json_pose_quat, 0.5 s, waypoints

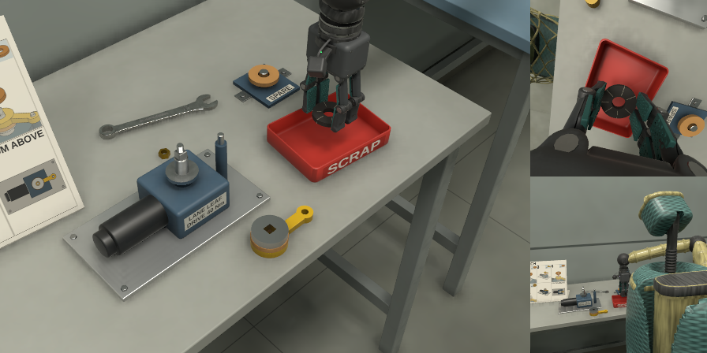R 610 48 79, 0 1 -100, 100 3 0, 51. Camera 38 731 818, 51 -48 -71, -67 -74 2
{"arm": {"position": [0.610, 0.048, 0.079], "rotation": [0.002, -0.697, -0.717, -0.002], "gripper": 0.051}}

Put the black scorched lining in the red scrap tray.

{"arm": {"position": [0.610, 0.043, 0.068], "rotation": [-0.001, -0.697, -0.717, -0.001], "gripper": 0.041}}
